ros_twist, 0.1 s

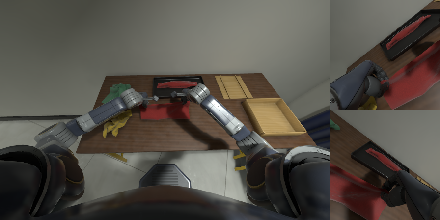R 523 -117 107, -2 5 -100, 100 0 -2, 0, tips 15 42 122, 21 55 125, 5 56 124, -13 52 121, -27 54 110. L 507 121 96, -2 -5 -100, -100 0 2, 0, tips 16 -42 122, 21 -56 124, 5 -58 124, -12 -55 122, -28 -56 109. Base. Head 0 57. Camera 103 0 673, 54 0 -84, 0 -100 0

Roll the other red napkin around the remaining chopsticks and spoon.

right_twist: {linear: {x: 0.075, y: -0.005, z: -0.078}, angular: {x: -0.01, y: 0.23, z: -0.01}}
right_gripper: {position: 0.000}
right_thumb: {thumb_x: 0.000, thumb_y: 0.000, thumb_z: 0.000}
right_index: {index_x: 0.000, index_y: 0.000, index_z: 0.000}
right_middle: {middle_x: 0.000, middle_y: 0.000, middle_z: 0.000}
right_ring: {ring_x: 0.000, ring_y: 0.000, ring_z: 0.000}
right_little: {little_x: 0.000, little_y: 0.000, little_z: 0.000}
left_twist: {linear: {x: 0.076, y: -0.004, z: -0.052}, angular: {x: -0.01, y: 0.29, z: 0.01}}
left_gripper: {position: 0.000}
left_thumb: {thumb_x: 0.000, thumb_y: 0.000, thumb_z: 0.000}
left_index: {index_x: 0.000, index_y: 0.000, index_z: 0.000}
left_middle: {middle_x: 0.000, middle_y: 0.000, middle_z: 0.000}
left_ring: {ring_x: 0.000, ring_y: 0.000, ring_z: 0.000}
left_little: {little_x: 0.000, little_y: 0.000, little_z: 0.000}
cmd_vel: {linear: {x: 0.000, y: 0.000}, angular: {z: 0.00}}
head: {pan: 0.00, tilt: 0.00}
